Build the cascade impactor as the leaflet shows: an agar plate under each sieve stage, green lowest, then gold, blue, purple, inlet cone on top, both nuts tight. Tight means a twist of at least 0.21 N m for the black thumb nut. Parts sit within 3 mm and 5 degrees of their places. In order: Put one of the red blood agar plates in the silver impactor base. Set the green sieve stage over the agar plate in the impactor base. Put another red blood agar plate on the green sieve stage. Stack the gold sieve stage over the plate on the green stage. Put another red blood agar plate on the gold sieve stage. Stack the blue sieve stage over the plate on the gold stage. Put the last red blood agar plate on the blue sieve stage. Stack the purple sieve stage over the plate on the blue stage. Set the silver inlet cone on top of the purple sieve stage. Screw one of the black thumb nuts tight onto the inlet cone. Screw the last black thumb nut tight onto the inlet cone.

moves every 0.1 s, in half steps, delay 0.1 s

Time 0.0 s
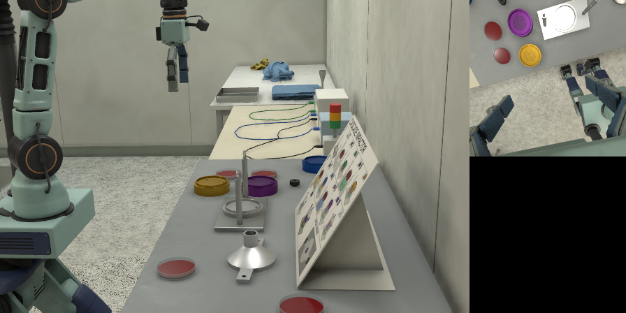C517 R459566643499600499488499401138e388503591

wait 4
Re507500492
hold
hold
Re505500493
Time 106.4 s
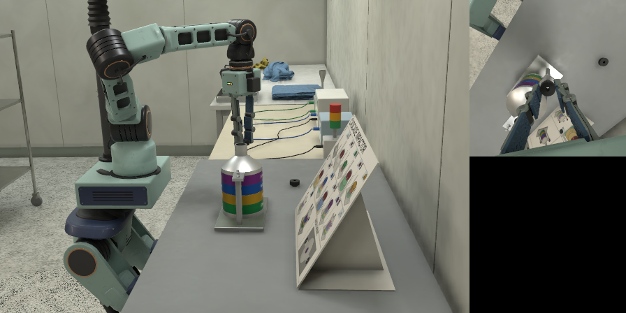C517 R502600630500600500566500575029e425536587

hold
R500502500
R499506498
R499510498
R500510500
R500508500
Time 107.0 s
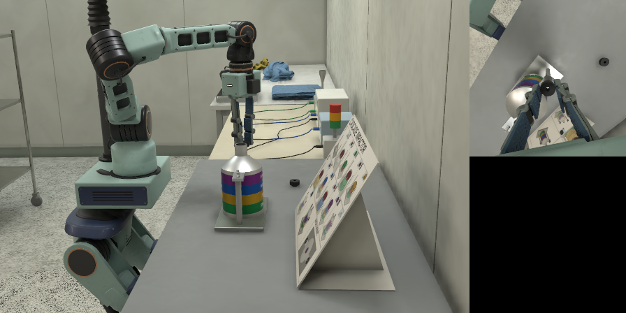C517 R501601630500600500566500575029e425536587

R500510500
R500510500
R500510500
R500510500
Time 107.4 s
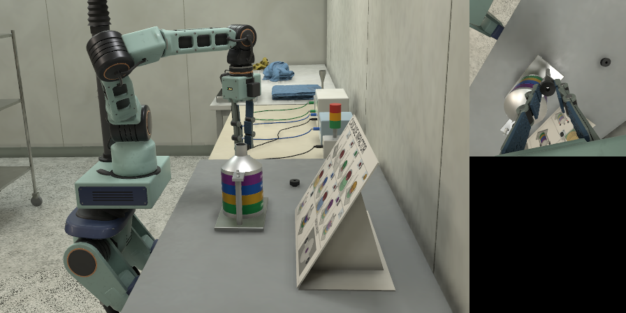C517 R502603630500600500566500575029e425537586

R500510500
R500508500
R500508500
R500508500
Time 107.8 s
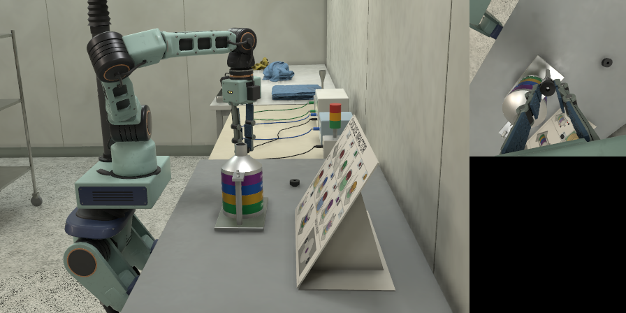C517 R502605630500600500566500575030e425537586

hold
hold
R499506498500520500500
R500506500500556500500
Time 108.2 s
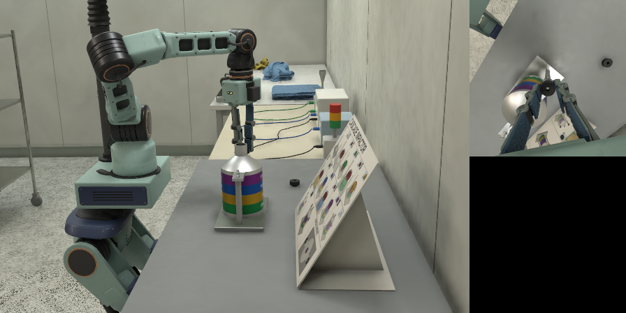C517 R502605630500600500571500571030e425537587

R500506500500584500500
R500506500500592500500
R500504500500594500500
R500504500500594500500
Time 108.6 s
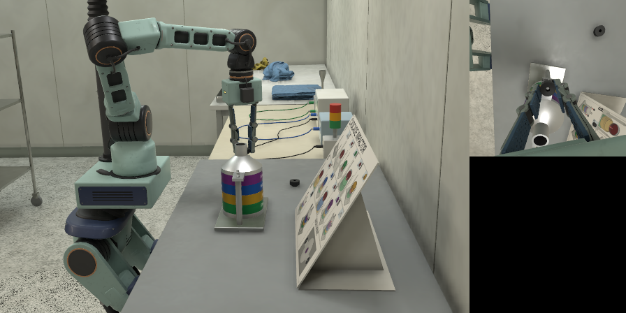C517 R502606630500600500599500513029e421526596

R500504500500592500500
R500504500500594500500
R500504500500592500500
R500506500500592500500
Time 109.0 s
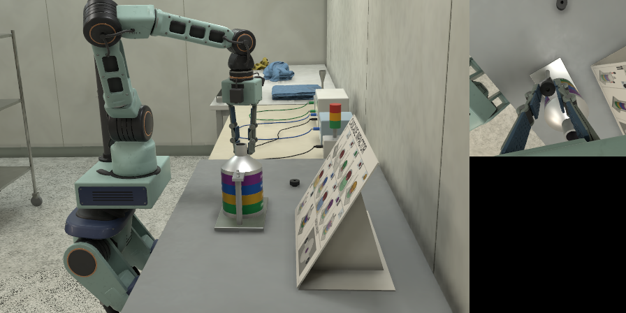C517 R502606630500600501585500447029e418516609

R500506500501594502500
R500506500501594502500
R500506500498592501500
R498504501498592501500
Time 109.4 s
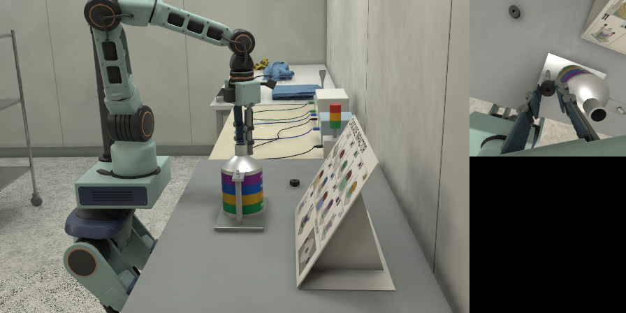C517 R502606630500600501539501408029e418510620

R498504501500592500500
R498506501500594500500
R498506501500594500500
R501506502500592500500
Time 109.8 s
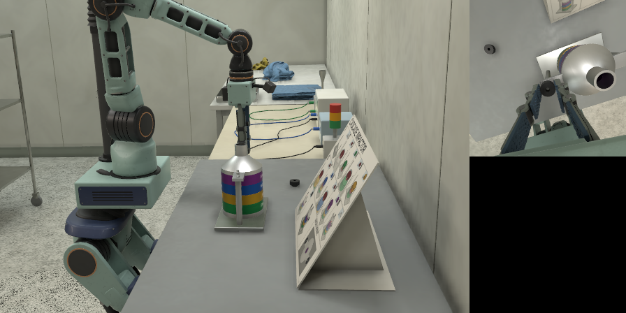C517 R502606630501600501471501404029e419505635

R501506502500594500500
R501506502500594500500
R499506503500594500500
R499506503500594500500
